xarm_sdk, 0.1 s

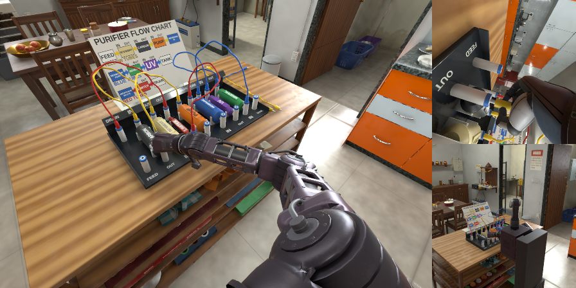R 624 -233 107, 86 -25 -45, 34 93 13, 3, tips 13 28 90, 15 48 91, 6 38 53, -9 36 47, -18 35 42. Base. Head -41 46. Camera 112 -56 609, 53 -46 -72, -65 -76 0
arm.set_servo_cartesian([623.5, -233.1, 106.9, 163.9, 61.9, 145.9])
arm.set_gripper_position(27)
arm.move_thumb(12.8, 28.1, 90.1)
arm.move_index(15.3, 48.3, 91.3)
arm.move_middle(5.6, 38.1, 52.9)
arm.move_ring(-8.6, 35.8, 47.1)
arm.move_little(-18.5, 34.7, 42.4)
base.move(0.0, 0.0, 0.0)
head.move(-40.8, 45.7)

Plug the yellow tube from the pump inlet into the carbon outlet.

arm.set_servo_cartesian([622.9, -232.8, 105.6, 164.0, 61.8, 146.0])
arm.set_gripper_position(0)
arm.move_thumb(17.5, 47.2, 78.9)
arm.move_index(19.2, 29.7, 77.9)
arm.move_middle(5.6, 37.3, 52.9)
arm.move_ring(-8.9, 35.1, 46.8)
arm.move_little(-18.2, 34.7, 42.3)
base.move(-0.1, -0.1, 0.0)
head.move(-40.7, 45.7)
